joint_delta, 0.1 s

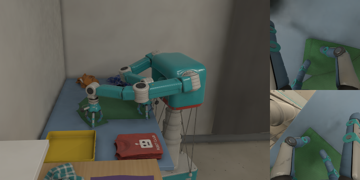R joints 82 -1 -70 94 74 -97 120, 274 115 34, 0 1 -100, 98 -20 0, 34, tips 0 -24 123, 90 0 114, 0 24 123, -90 0 114. L joints 84 21 -66 42 -100 88 24, 615 135 29, -1 1 -100, 98 -20 -1, 34, tips 0 24 123, 96 0 108, 0 -23 123, -96 0 109. Torso joints 351. Base. Camera 774 1445 786, -28 -88 -38, -96 29 4

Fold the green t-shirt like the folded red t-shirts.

R495495492492493507498500t500500500i504500497m500501500r496500497 L496496498489498493492501t500500499i500500500m500500500r500500500 B500500500
